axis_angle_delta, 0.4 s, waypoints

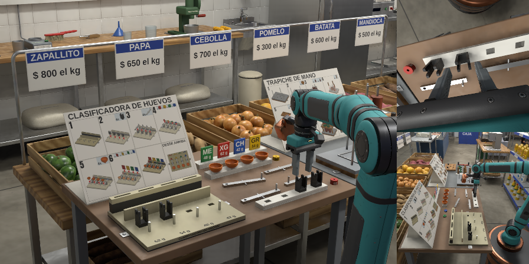R 465 -141 90, 1 0 -100, -13 99 0, 46. Camera -842 872 767, 85 -42 -32, -44 -90 0

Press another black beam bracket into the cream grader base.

position: -0.2 0.1 -5.3
